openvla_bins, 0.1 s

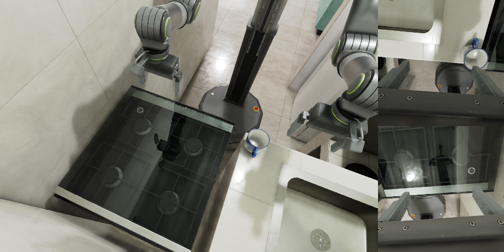R -92 -125 640, -5 51 86, -93 -34 15, 110. L 343 37 563, -4 49 87, -92 -35 16, 110. Camera 748, 4 -49 -87

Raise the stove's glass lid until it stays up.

127 130 133 121 121 124 255 128 128 128 128 128 128 255
